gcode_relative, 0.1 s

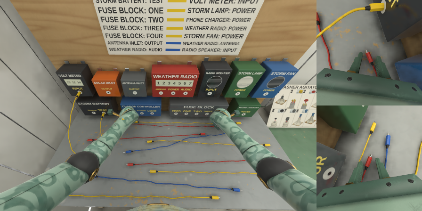R 547 -404 819, 30 -50 -81, -86 -51 0, 35. L 561 246 819, 31 49 -81, 88 -48 5, 36. Base. Head 0 47. Camera 115 0 1477, 68 0 -74, 0 -100 0

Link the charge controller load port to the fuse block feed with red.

T1 G91 G1 X0.0 Y-0.1 Z-0.6
T2 G91 G1 X0.2 Y0.0 Z-0.4
